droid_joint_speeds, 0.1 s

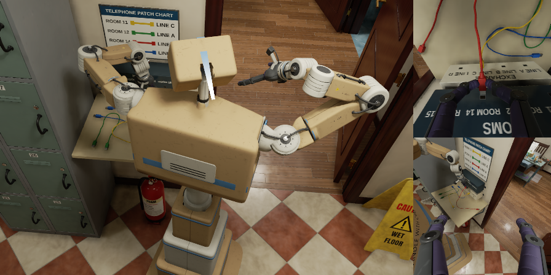R joints 128 49 -38 143 -78 33 -116, 249 -125 587, 48 64 -60, 84 -53 12, 126, tips 0 -74 146, 0 74 147. L joints 90 62 -102 105 -68 -19 54, 430 421 187, 33 8 -94, -24 97 0, 9, tips 0 14 146, 0 -12 146. Torso joints 709. Base. Camera -798 -248 1383, 64 18 -74, 32 -95 4

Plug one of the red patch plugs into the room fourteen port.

[0.00, 0.00, 0.00, 0.00, 0.00, 0.00, 0.00, 0.00, 0.000, 0.000, 0.000, 0.000, 0.000, 0.000, 0.03, -0.14, 0.01, -0.29, -0.12, 0.27, -0.10, 1.00, 0.000, 0.000, 0.000, 0.000, 0.000, 0.000, 0.000, 0.000, 0.000, 0.00]
